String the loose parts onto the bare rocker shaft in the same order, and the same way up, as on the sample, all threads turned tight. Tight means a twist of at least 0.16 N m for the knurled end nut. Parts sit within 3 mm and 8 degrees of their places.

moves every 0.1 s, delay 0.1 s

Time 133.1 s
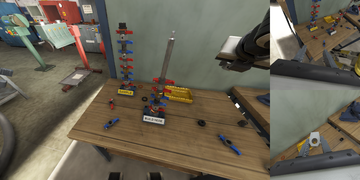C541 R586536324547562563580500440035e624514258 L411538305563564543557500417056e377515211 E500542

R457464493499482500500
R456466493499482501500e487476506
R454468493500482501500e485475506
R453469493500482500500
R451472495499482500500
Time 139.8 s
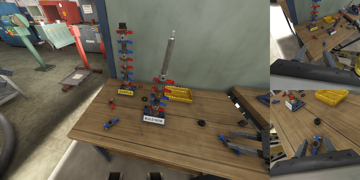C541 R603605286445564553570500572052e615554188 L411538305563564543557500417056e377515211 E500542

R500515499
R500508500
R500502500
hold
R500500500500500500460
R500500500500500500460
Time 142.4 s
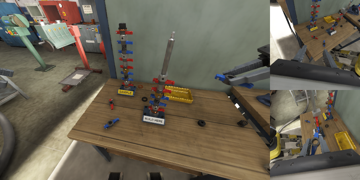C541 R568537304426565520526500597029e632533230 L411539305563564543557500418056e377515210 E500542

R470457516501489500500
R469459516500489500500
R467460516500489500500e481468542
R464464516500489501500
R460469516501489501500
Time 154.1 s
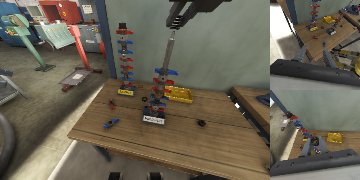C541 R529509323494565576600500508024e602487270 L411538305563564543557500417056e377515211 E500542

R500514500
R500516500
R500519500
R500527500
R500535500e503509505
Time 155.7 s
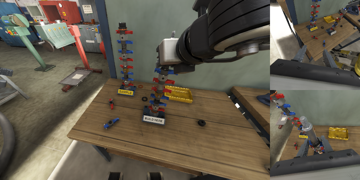C541 R529538323494564576600500508041e604497276 L411538305563564543557500417056e377515211 E500542

R511476477500496500500 L528525500500504500500
R521472477499492500500e532507466 L535532501500504500500
R534474485498488500500e542524457 L538534501500504500500
R543479494498486500500e545540455 L539534501500504500500
R548486499499485500500e539548455 L539535501500504500500
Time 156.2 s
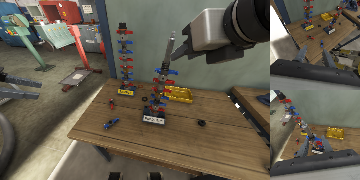C541 R538525313485565574598500520041e617500262 L427552306566564539551500414052e376516214 E500542

R550492499500485499500 L538535501500504500500
R550500496501485500500 L538535500500504500500
R549507494502485500500 L538534501500504500500
R549513492502485500500 L538534501500504500500
R547517490502484501500 L537535501500504500500
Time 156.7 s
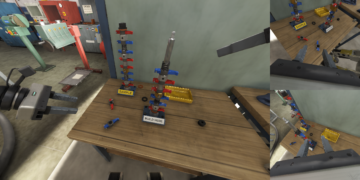C541 R565523311464565567588501547041e632527236 L448572306569564534544500410052e373524228 E500542

R544522490502483501500e497535464 L536536502500503500500
R541524491501482500500e496526475 L534538503500503500500
R535524492500482498500e497516485 L529540504
R528521494499483498500 L524539505500502501500
R519514497499487498500 L517531504
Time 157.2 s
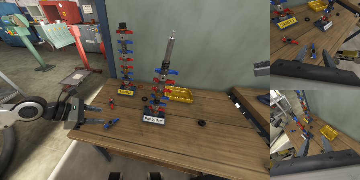C541 R588534305443562554569500572041e631542219 L467592307571564529538499408052e374546245 E500542

R511507499499491498500 L510522503
R504502499 L504511501
R501501500 L501503501
hold
hold
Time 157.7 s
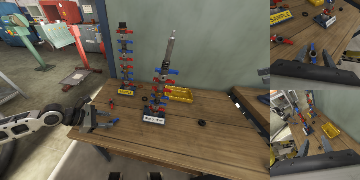C541 R594538304437564544558500582041e631542220 L473602309571564528537500407052e377555250 E500542

L500508501
L500515501500499500500
L500517500
L500515500
L501509500
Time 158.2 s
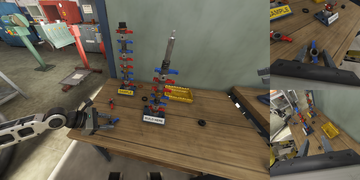C541 R594538304438564544558500581041e631542220 L473608309571564529538500407052e378557250 E500542

L500503500
hold
L500500500500500500460
L500500500500500500460
L500500500500500500462
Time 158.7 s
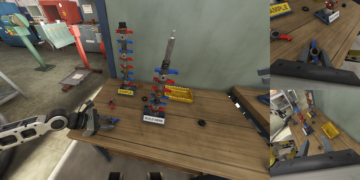C541 R594538304438564544558500581041e631542220 L473609309571564529538500407029e379558250 E500542

hold
L500498500
L500487500500501500500e498492501
L501474501e496486502
L502461501500503500500
L505451501500505500500
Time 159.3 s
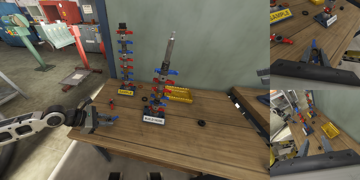C541 R594538304438564544558500581041e631542219 L473602309571565528536500407029e378556251 E500542

L508447502500507500500
L512447504500508499500
L515448505500509499500
L518449506500511500500
L521450507500512500500
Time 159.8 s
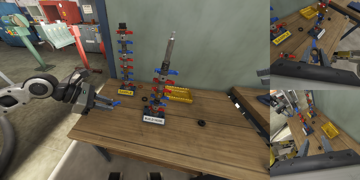C541 R594538304438564544558500581041e631542219 L479574311575565517522500403029e380552259 E500542

L523451507500513499500
L524452507500514499500
L524452508501514500500
L524452508501514500500
L524452508500514500500
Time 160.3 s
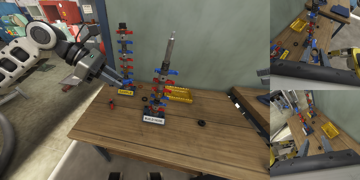C541 R594538304438564544558500581041e631542219 L492547315576565497496500400029e394549283 E500542

L524453508500514500500
L524453508500513499500
L524453508500513499500
L525454508500513500500
L530457507501513500500
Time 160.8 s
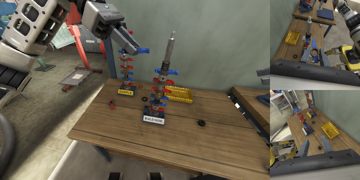C541 R594538304438564544558500581041e631542219 L505521319573564477470499405029e417534300 E500542

L535462506501512499500
L541475504500510499500
L545488503500508500500
L538498501500505500500
L525504500500502499500
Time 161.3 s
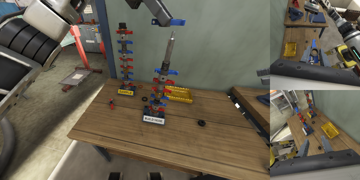C541 R594538304438564544558500581041e631542219 L526507321566565462451499413029e445517305 E500542

L511504501
L503502501500500500500
hold
hold
L500505501
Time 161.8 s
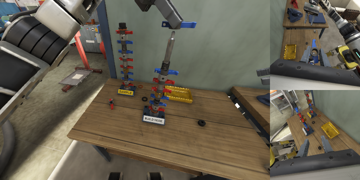C541 R594538304438564544558500581041e631542219 L531508321566565461450500414029e451516305 E500542

L500511500
L500514500e493509502
L499515500e492508502
L499517500
L500522500
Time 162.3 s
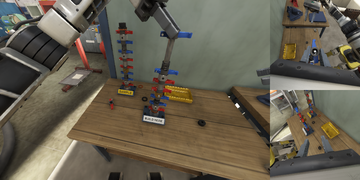C541 R594538304438564544558500581041e631542219 L531514321566565462450500413029e448520305 E500542

L500529501500499500500
L500533500
L500527500500499499500
L500518500500499500517
L499509500
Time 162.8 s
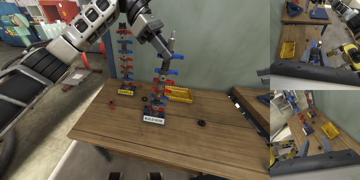C541 R594538304438564544558500581041e631542219 L531529321567564463451500413034e444531306 E500542

hold
hold
L500500500
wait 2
R503504496498497497514 L492492505
R507510492496494494500 L482483509
R514520485494492490500 L470477512500497500500
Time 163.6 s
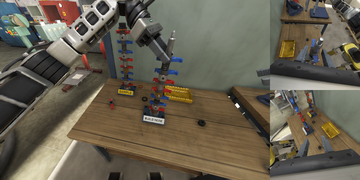C541 R594539303438566543557500582055e631542220 L530529322567565463451500413046e443531306 E500542

R520530477493490487500 L461477512500493500500
R523534473493489486500e497510491 L453484507500490500500
R524535472493489486500e497510490 L449493499500488500500
R524535472494489486500e497506488 L448502494500487500500e444511484
R524535472494489485500e496503484 L448507491500487500500
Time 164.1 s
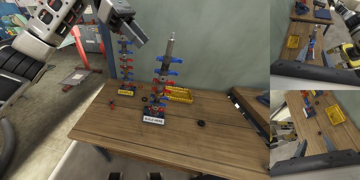C541 R605554291449583523540499591055e630545216 L507520326572564473465500406046e425530303 E500542

R523534473495489485500e495497479 L448508489500487500500
R522534473495489485500e495490477 L449510488499486500500
R523535473496489484500e493486472 L449510488499486500500
R524536473497489484500e491488472 L449510489499486501500
R524538472498489484500 L449510488500486501500
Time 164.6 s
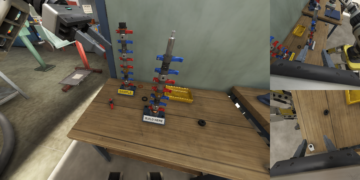C541 R617573276471596506520500598055e627542204 L479524320577564493491500400046e396536287 E500542

R523542474498489485500 L449511488500486500500
R518545479499491487500 L448511488500486500500
R513546484500493489500e491501485 L448510489499485500500
R508538490500495492500e495502493 L449510488499485500500
R503526496500497496500e498502497 L449510488500486501500
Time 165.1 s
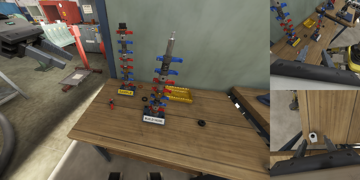C541 R628597263496600500502500600055e621540192 L450530314576564515519500402046e377537257 E500542

R500513499 L447510488500486501500
L447511488500486500500
L448511488500485500500e508472443
L451510489500485500500
L465506492500488500500
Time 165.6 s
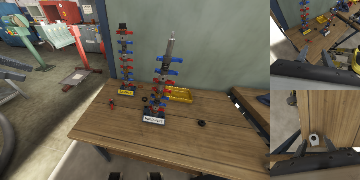C541 R629604262499600500499500600055e620541191 L422536308569564535545500411046e374522221 E500542

L481503496500492501500
L492502499499496501500
L498501500499498500500
hold
hold
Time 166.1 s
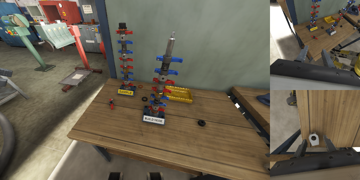C541 R629604262499600500499500600055e620541191 L411538306563564544557500418046e376518211 E500542

R500508499
R500516497
R500518497 L500500500
R499515499
R499508500500500499500
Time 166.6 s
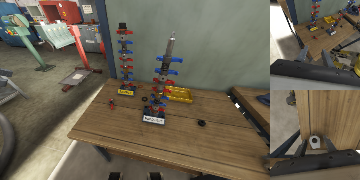C541 R629610261499600500499500600055e620540192 L411538305563564544557500418046e376518211 E500542

hold
R500500499
R500500499500500500460
R500500500500500500460
R500500500500500500460
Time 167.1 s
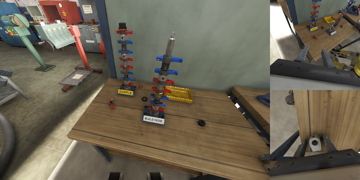C541 R628612261500600500499500600051e621540192 L411538306563564544557500418046e376518211 E500542

R500500500500500500490
R500498500500500500490
R497490503500498500490
R492480507500495500500e501501501
R483472515500492501500e505501508
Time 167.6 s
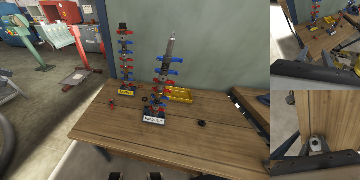C541 R628610262500600500498500600033e621540192 L411538306563564544557500418046e376518211 E500542

R475468523500490501500e510500517
R469469528500489501500
R466472529500489501500
R465474530499489501500
R465475530499489501500
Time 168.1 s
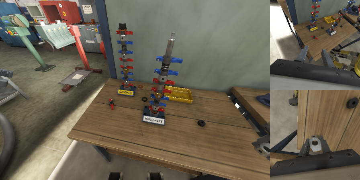C541 R614595274499600500480500598033e626539203 L411539306563564544557500418046e376518211 E500542

R465474529500489502500
R465473528500488502500
R465470526500487501500
R467467524500487501500
R468464520500486501500
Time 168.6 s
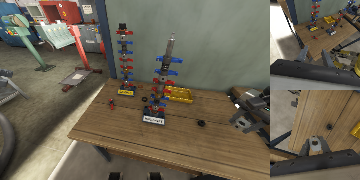C541 R595580290497600499458500591033e632534229 L411538305563564544557500418046e376518211 E500542

R469462517500485501500
R471460514500485500500
R471458512500485500500
R471458511500485500500e486476535
R471458511500485500500e483473533
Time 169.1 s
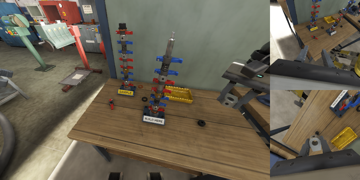C541 R578558299497600498435500576033e629525252 L411538306563564544557500418046e376518211 E500542

R471458511501486500500e480473531
R470459511501487500500e477470528
R469460511501487499500e474463522
R468461512501487499500e471457515
R467462513501488500500e468456510
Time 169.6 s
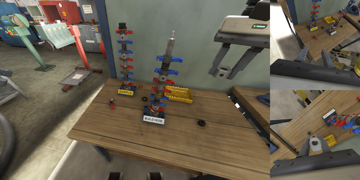C541 R562535305499600498417500556033e617507268 L411538305563564544557500418046e376518211 E500542

R466463514501488500500e465457506
R465465515501487499500e461461507
R464467517501487500500e458466507
R462473519501488500500e457475511
R463480520502489500500e457482512
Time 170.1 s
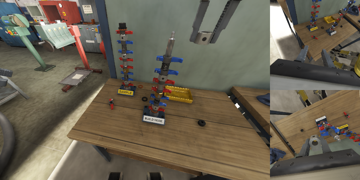C541 R543515314500600498406500534033e596485273 L411538306563564544557500418046e376518211 E500542

R470490517501492500500e466488507
R480498512501495500500e478494505
R491501506
R498501502
hold
